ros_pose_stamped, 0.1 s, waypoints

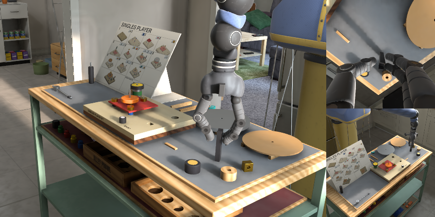R 778 148 86, 0 0 -100, -67 74 0, 22, tips 0 -23 177, 15 21 178, -15 21 178. Base. Camera 1512 808 500, -60 -73 -33, -78 62 3
pose: {position: {x: 0.7782, y: 0.1476, z: 0.0862}, orientation: {x: 0.357, y: -0.934, z: -0.002, w: 0.001}}
gripper: {position: 0.0217}
thumb: {thumb_x: 0.0000, thumb_y: -0.0228, thumb_z: 0.1766}
index: {index_x: 0.0152, index_y: 0.0214, index_z: 0.1784}
middle: {middle_x: -0.0152, middle_y: 0.0214, middle_z: 0.1782}
base: {forward: 0.0000, left: 0.0000, turn_left: 0.000}

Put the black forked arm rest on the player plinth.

pose: {position: {x: 0.7788, y: 0.1493, z: 0.0859}, orientation: {x: 0.302, y: -0.953, z: -0.002, w: 0.002}}
gripper: {position: 0.0214}
thumb: {thumb_x: 0.0000, thumb_y: -0.0229, thumb_z: 0.1766}
index: {index_x: 0.0152, index_y: 0.0212, index_z: 0.1785}
middle: {middle_x: -0.0152, middle_y: 0.0219, middle_z: 0.1782}
